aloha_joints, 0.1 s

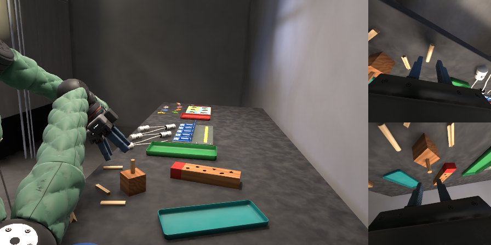R joints 60 33 -73 140 -153 107 -96, 586 -22 154, 68 4 -74, -3 100 3, 34. L joints 45 48 -65 144 -139 105 82, 506 144 58, 36 2 -93, -4 100 1, 34. Torso joints 693. Camera 675 -818 437, 10 96 -25, 99 -10 4
[0.790, 0.831, -1.140, 2.520, -2.418, 1.834, 1.438, 0.31, 1.043, 0.577, -1.274, 2.437, -2.664, 1.876, -1.669, 0.31, 0.693]

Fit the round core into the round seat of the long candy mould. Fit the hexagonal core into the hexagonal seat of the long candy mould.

[0.793, 0.835, -1.148, 2.520, -2.414, 1.824, 1.441, 0.31, 1.103, 0.584, -1.379, 2.425, -2.651, 1.844, -1.625, 0.31, 0.693]
